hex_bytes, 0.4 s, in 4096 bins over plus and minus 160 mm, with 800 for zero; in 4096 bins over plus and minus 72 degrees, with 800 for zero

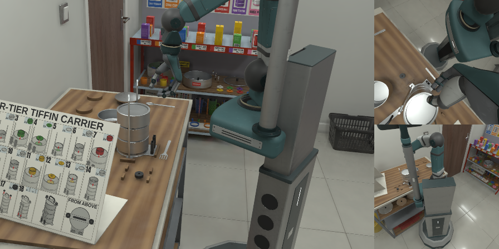R -71 486 1233, -64 77 0, 77 64 -2, 21, tips 15 29 125, 21 65 126, 4 65 125. Base. Camera 1620, 3 45 90, 100 -6 0

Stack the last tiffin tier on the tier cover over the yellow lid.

800800800800800800C7C8008008008008008008008008008007FF820
